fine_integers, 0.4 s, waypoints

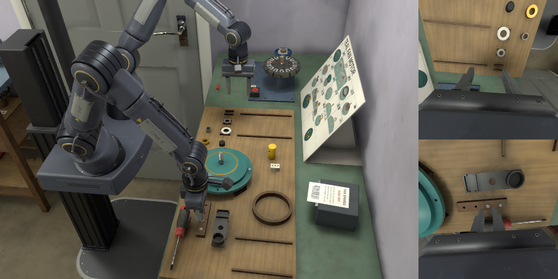R 418 -307 60, 1 0 -100, 0 -100 0, 17. L 484 192 147, 0 0 -100, -100 0 0, 60. Base. Camera 605 -987 958, -15 74 -66, 99 15 -6
41768,-30730,6049,-31415,39,-112,1666,48367,19227,14673,22145,-22254,-57,5957,0,0,0

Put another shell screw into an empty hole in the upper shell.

41729,-30634,3607,-31445,39,-89,1666,48376,19236,14666,22139,-22246,-44,5957,-2,-20,0
